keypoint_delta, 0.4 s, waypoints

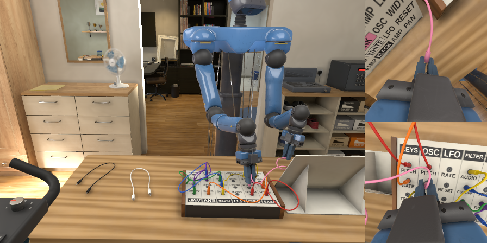R 285 571 837, 9 94 -33, -97 0 -26, 10. L 512 563 1025, -21 96 -19, -59 3 81, 10. Base. Camera 1469, 0 35 94, 100 -1 0

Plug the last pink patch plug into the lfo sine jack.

R500506500490500497510500503 L500500500506500491494500508 B500500500
